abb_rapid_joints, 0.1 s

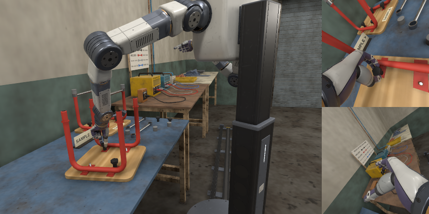R joints 14 23 -10 135 -9 -69 106, 571 -231 1260, 85 46 -25, 49 -86 11, 96, tips 15 -12 123, 21 106 124, 4 106 125, -13 107 122, -28 104 102. L joints 29 68 -82 82 2 -8 78, 434 452 779, 0 0 -100, -99 14 0, 24, tips 15 -27 124, 24 -65 126, 6 -67 125, -10 -41 57, -22 -42 51. Torso joints 850. Base. Camera -479 818 1201, 75 -62 -25, -65 -76 -4
T_ROB_R: MoveAbsJ [14.1,23.1,-9.9,135.3,-9.5,-69.2,106.2], vmax, fine, tool0;
T_ROB_R: g_MoveTo 96.0;
T_ROB_R: Set_thumb [14.9,-12.0,123.1];
T_ROB_R: Set_index [21.1,105.7,124.2];
T_ROB_R: Set_middle [3.9,106.3,125.3];
T_ROB_R: Set_ring [-12.5,106.7,121.6];
T_ROB_R: Set_little [-28.1,104.4,102.2];
T_ROB_L: MoveAbsJ [28.9,68.5,-81.7,81.9,2.3,-8.4,78.0], vmax, fine, tool0;
T_ROB_L: g_MoveTo 23.9;
T_ROB_L: Set_thumb [15.0,-26.8,124.2];
T_ROB_L: Set_index [24.4,-65.0,125.8];
T_ROB_L: Set_middle [5.7,-66.6,125.2];
T_ROB_L: Set_ring [-9.6,-41.3,56.7];
T_ROB_L: Set_little [-21.8,-41.8,51.0];
Set_torso [850.1];
Set_base [0.0,0.0,0.0];

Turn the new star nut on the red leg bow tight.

T_ROB_R: MoveAbsJ [14.1,23.1,-9.9,135.3,-9.5,-69.3,106.2], vmax, fine, tool0;
T_ROB_L: MoveAbsJ [28.9,68.4,-81.6,81.3,2.1,-7.1,77.5], vmax, fine, tool0;
T_ROB_L: g_MoveTo 10.2;
T_ROB_L: Set_thumb [15.0,-28.3,123.7];
T_ROB_L: Set_index [24.3,-64.0,125.3];
T_ROB_L: Set_middle [5.7,-66.1,124.7];
T_ROB_L: Set_ring [-9.7,-41.4,56.6];
T_ROB_L: Set_little [-21.5,-41.9,50.8];
Set_base [0.0,0.1,0.0];
